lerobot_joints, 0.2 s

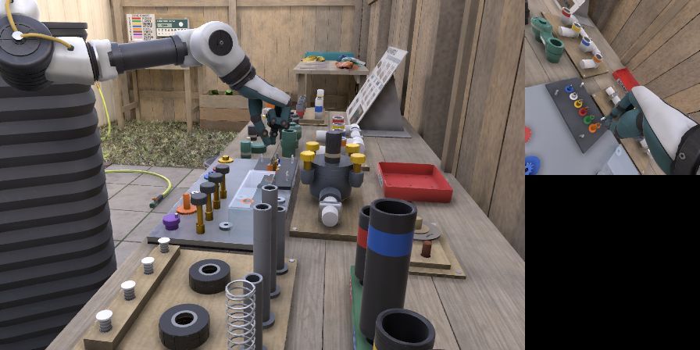R joints 0 33 98 28 -56 9, 466 -414 112, 6 0 -100, 100 -5 6, 0, tips 15 40 124, 17 51 126, 6 44 68, -10 41 61, -21 40 55. Torso joints 450. Base. Camera 127 -1180 326, 36 87 -33, 92 -39 0
{"j1.pos": 0.2, "j2.pos": 33.5, "j3.pos": 97.6, "j4.pos": 27.9, "j5.pos": -56.3, "j6.pos": 8.6, "grip.pos": 0, "thumb_x.pos": 14.8, "thumb_y.pos": 39.9, "thumb_z.pos": 123.9, "index_x.pos": 17.3, "index_y.pos": 51.1, "index_z.pos": 125.6, "middle_x.pos": 6.4, "middle_y.pos": 44.2, "middle_z.pos": 68.1, "ring_x.pos": -9.9, "ring_y.pos": 41.4, "ring_z.pos": 60.7, "little_x.pos": -21.1, "little_y.pos": 40.0, "little_z.pos": 54.8, "t1.pos": 450.1, "forward.pos": 0.0, "left.pos": 0.0, "turn_left.pos": 0.0}

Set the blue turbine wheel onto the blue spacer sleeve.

{"j1.pos": -0.1, "j2.pos": 34.2, "j3.pos": 99.6, "j4.pos": 27.9, "j5.pos": -58.2, "j6.pos": 9.8, "grip.pos": 0, "thumb_x.pos": 15.0, "thumb_y.pos": 44.4, "thumb_z.pos": 122.4, "index_x.pos": 17.8, "index_y.pos": 47.5, "index_z.pos": 124.0, "middle_x.pos": 6.4, "middle_y.pos": 44.3, "middle_z.pos": 68.1, "ring_x.pos": -10.0, "ring_y.pos": 40.9, "ring_z.pos": 61.1, "little_x.pos": -20.7, "little_y.pos": 40.0, "little_z.pos": 54.7, "t1.pos": 450.2, "forward.pos": 0.0, "left.pos": 0.0, "turn_left.pos": 0.0}
